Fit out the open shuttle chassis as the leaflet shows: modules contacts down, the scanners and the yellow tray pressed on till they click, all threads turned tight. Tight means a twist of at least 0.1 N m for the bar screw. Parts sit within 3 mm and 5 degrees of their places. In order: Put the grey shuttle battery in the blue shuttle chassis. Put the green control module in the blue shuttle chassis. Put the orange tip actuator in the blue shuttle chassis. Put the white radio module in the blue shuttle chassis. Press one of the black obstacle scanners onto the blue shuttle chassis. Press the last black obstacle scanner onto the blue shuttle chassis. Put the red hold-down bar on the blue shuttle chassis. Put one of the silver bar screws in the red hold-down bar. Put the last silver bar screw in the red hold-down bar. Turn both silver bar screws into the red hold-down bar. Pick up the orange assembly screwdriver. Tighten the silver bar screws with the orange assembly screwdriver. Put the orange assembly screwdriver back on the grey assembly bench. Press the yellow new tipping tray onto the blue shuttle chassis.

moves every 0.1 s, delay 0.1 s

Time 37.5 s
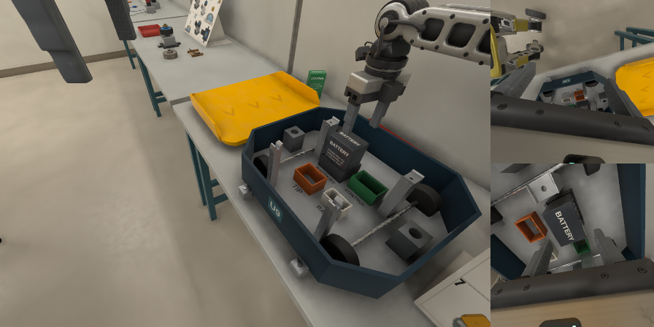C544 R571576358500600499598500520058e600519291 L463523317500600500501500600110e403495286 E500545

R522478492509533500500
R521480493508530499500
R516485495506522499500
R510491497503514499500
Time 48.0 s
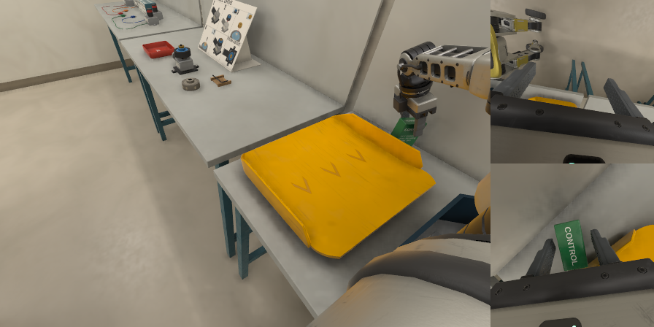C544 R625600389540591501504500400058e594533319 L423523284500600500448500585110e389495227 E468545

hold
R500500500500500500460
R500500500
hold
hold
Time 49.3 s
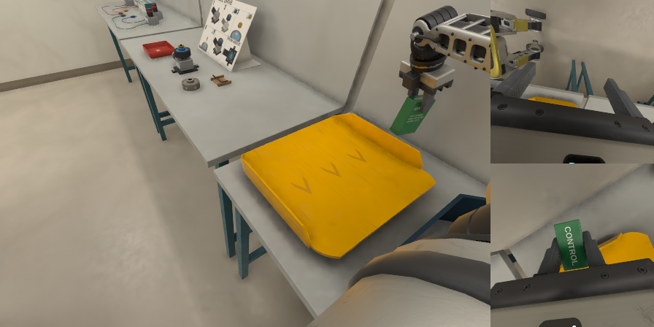C544 R620577391538591514534500406034e602528310 L423523284500600500448500585110e389495227 E468545

R479450504500471500500
R477451503500470500500
R471454502500468500500
R466458500500467500500
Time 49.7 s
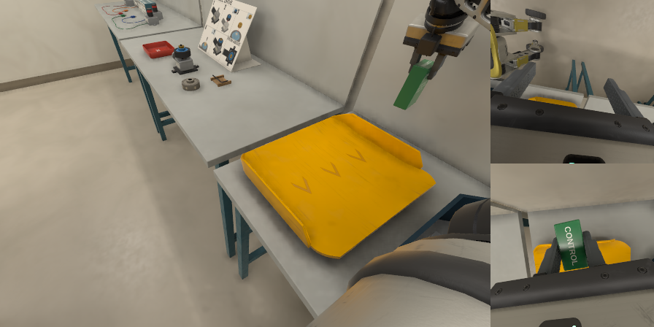C544 R610555392528591529572500431034e604527308 L423523284500600500448500585110e389495227 E468545

R459465498500466500500
R452473496500466500500
R447482493500467500500
R445492490500469500500
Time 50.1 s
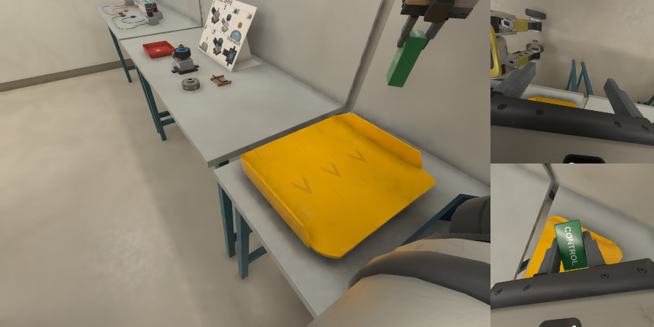C544 R591541391510591540597500476034e604525308 L423523284500600500448500585110e389495227 E468545

R445499489500470501500
R445502488499471501500
R445504486499471501500
R445506485500471500500e496496503
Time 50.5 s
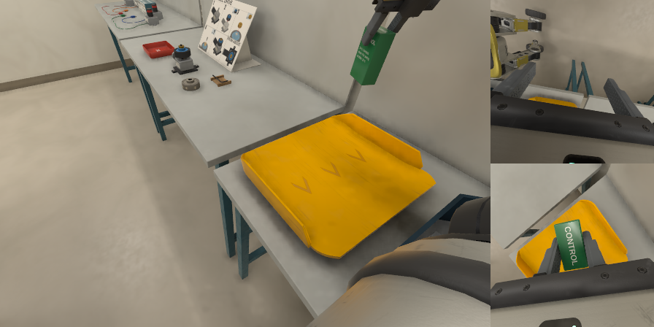C544 R566540386492591540598500522034e603525310 L423523284500600500448500585110e389495227 E468545

R446507484500471500500e495494504
R446507483500471501500
R447509482499472501500
R447510482499472500500
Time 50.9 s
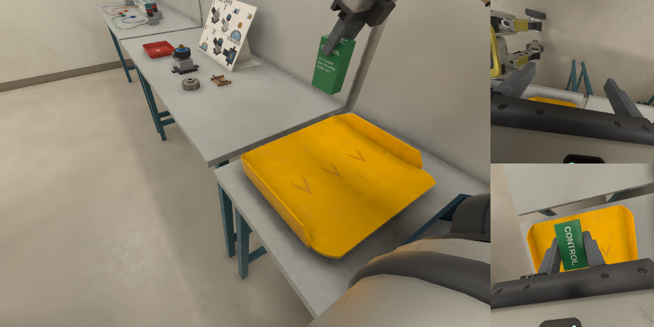C544 R542543379475591532579499562034e600523313 L423523284500600500448500585110e389495227 E468545

R450510482500473500500
R455509483500475501500
R465506487500480501500
R477503492500487500500
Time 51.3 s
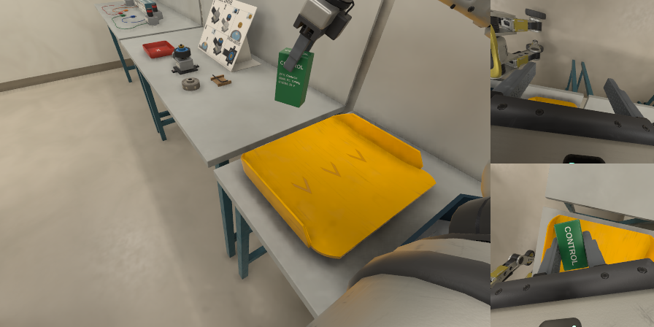C544 R521548371465591520548500588034e594521318 L423523284500600500448500585110e389495227 E468545

R488502495500493500500
hold
hold
hold
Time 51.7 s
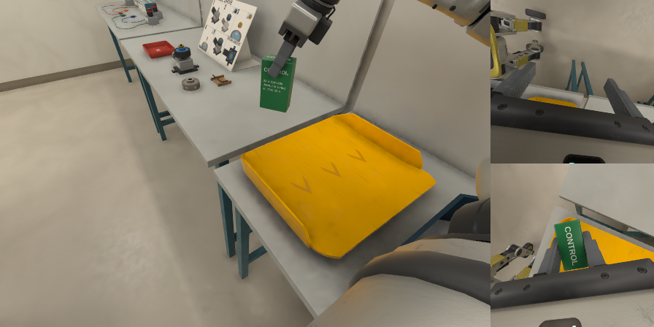C544 R516549370463591517540499592034e592521320 L423523284500600500448500585110e389495227 E468545

R500499500 B497500500
B491500500
B482500500
B472500500
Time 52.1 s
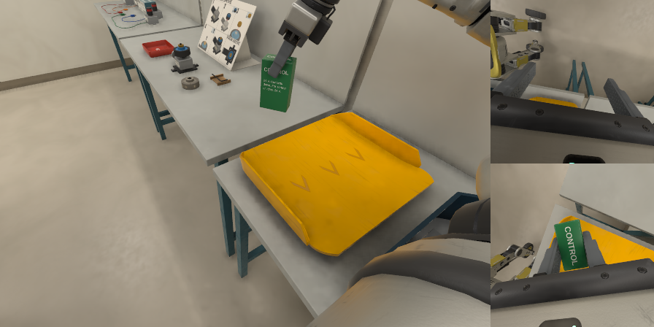C545 R517549370463591517540500592034e592521319 L423523284500600500448500585110e389495227 E468545

B462500500
B455500500
B448500500
B443500500
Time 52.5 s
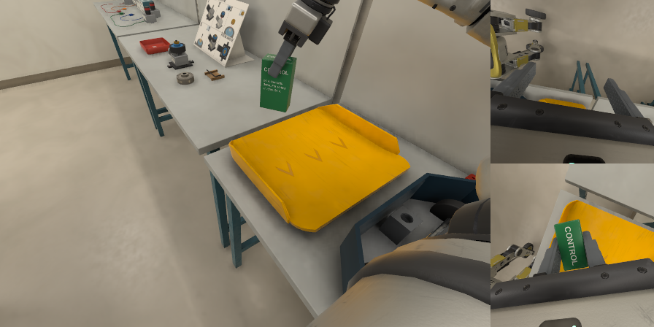C544 R516549370463591517540500592034e592521319 L423523284500600500448500585110e389495227 E468545

B438500500
B435500501
B434500501
B434500500
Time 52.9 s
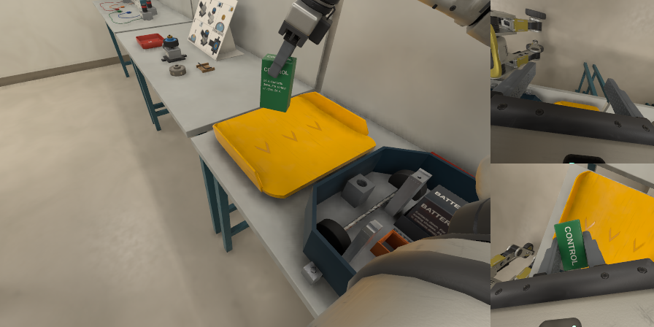C544 R516549370463591517540499592034e592521320 L423523284500600500448500585110e389495227 E468545

B434500500
B437500500
B441500500
B446500500
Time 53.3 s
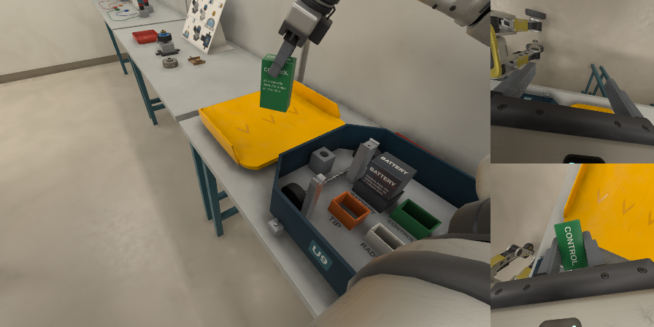C544 R516548370463591517540499592034e590521323 L423523284500600500448500585110e387495230 E468545

B452500500
B460500500
B469500500
B478500500
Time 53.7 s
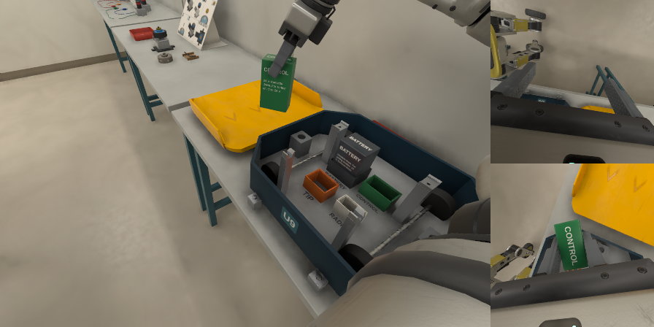C544 R516548370463591517540499592034e592521320 L423522284500600500448500585110e388495227 E468545

B487500500
B495500499
B499500491
B500500478
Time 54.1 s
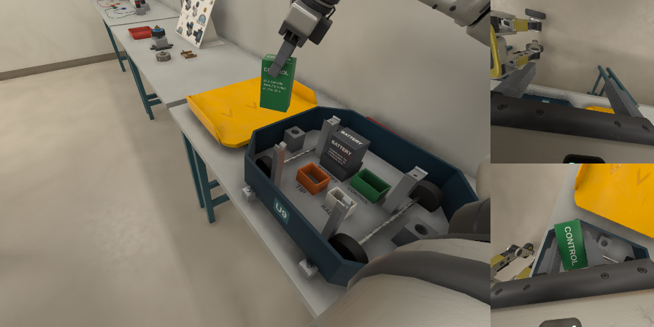C544 R516549370463591517540499592034e592521320 L423523284500600500448500585110e389495227 E468545

B500500465
R502499500 L502499500 B500500453
R502499500 L501500501 B500500443
B500500435
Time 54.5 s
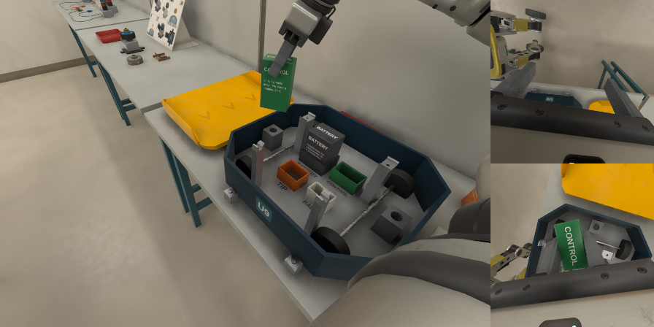C544 R517549370463591517540499592034e592521319 L423523284500600500448500585110e389495227 E468545

B500500430
B499500427
B499500427
B500500430
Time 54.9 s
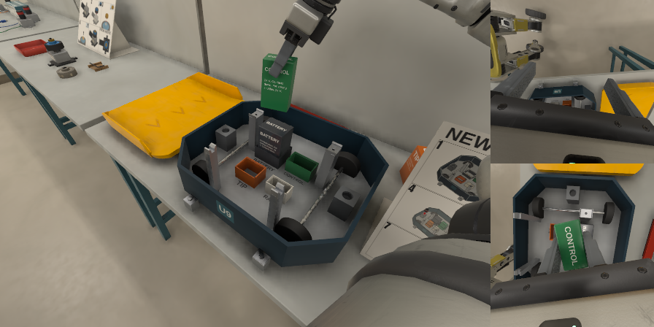C544 R517548370463591517540500592034e592521319 L423523285500600500448500585110e389495227 E468545

R500500500 B501500435
B500500442
B500500451
B500500463
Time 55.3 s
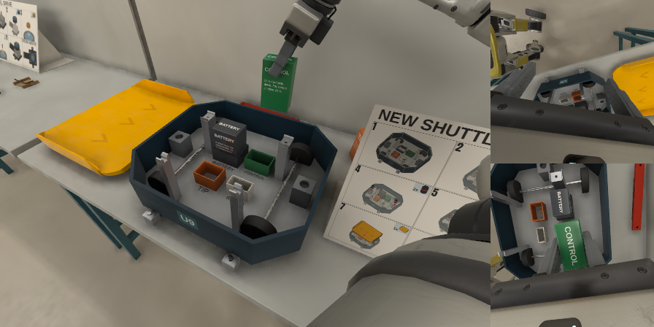C544 R517549370463591517540500592034e592521319 L423523285500600500448500585110e389495227 E468545

R499499499 B500500476
R498499500 L499500499 B500500489
R498499500
L499500499
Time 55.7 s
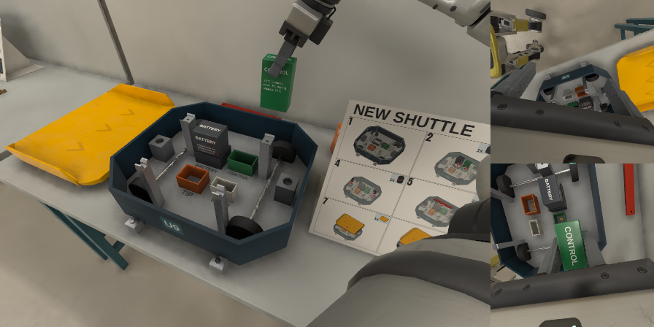C544 R516549370463591517540500592034e592521320 L423523284500600500448500585110e389495227 E468545

hold
hold
R494497497
R485494494
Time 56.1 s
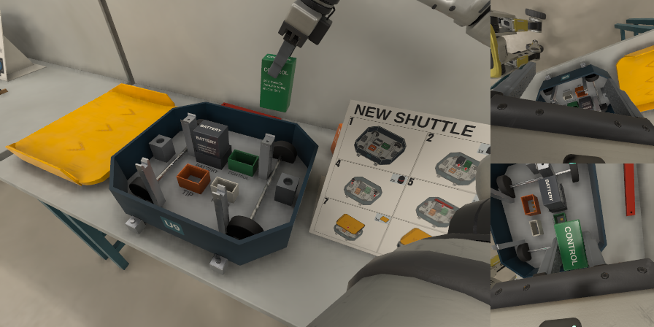C544 R516549370463591517540500592034e592521320 L423523284500600500448500585110e389495227 E468545

R472495490
R464500487
R469518489
R479537492
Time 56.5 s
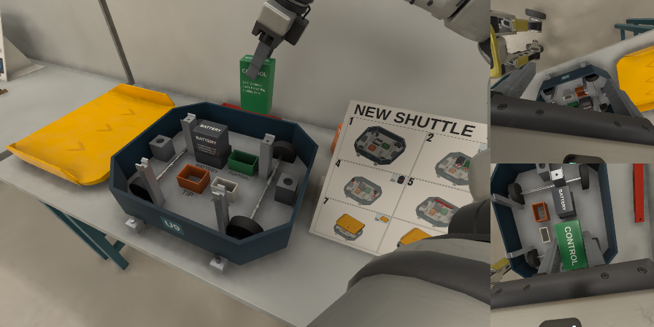C544 R502551365463591517540499592034e585519324 L423523284500600500448500585110e389495227 E468545

R489548495
R494549497500501500500
R496544498e500509501
R498538499e499506501
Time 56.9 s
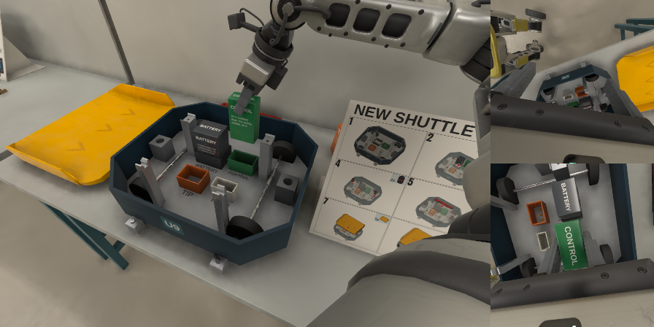C544 R498572363463591517541499591034e585524325 L423523284500600500448500585110e389495227 E468545

R499526499
R500515499
R501506500
R501502500
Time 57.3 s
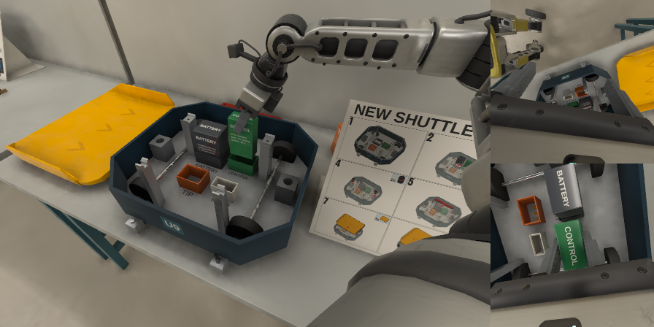C544 R498580363463591517541499591034e584526326 L423523284500600500448500585110e389495227 E468545

R500500500
hold
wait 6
R499502500499500501500
R499505499
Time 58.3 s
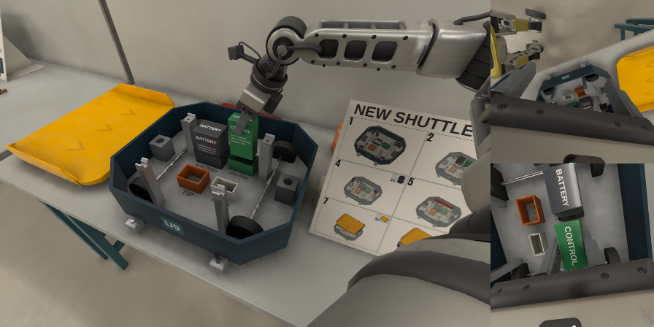C544 R498580363463591517541500591034e584526326 L423523284500600500448500585110e389495227 E468545

R500507499
R500507500
R500507500
R500506500
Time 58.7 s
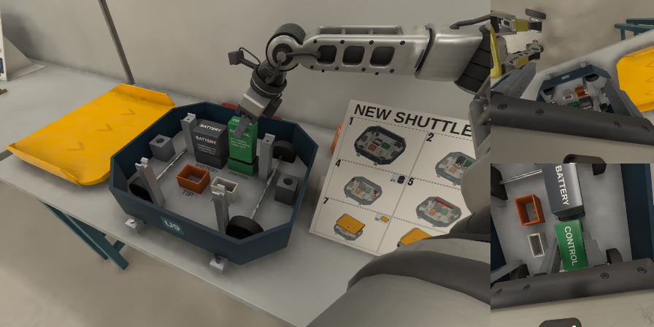C544 R497583363462591516541501591034e584527326 L423523284500600500448500585110e389495227 E468545

hold
R500500500
hold
hold
R500505500
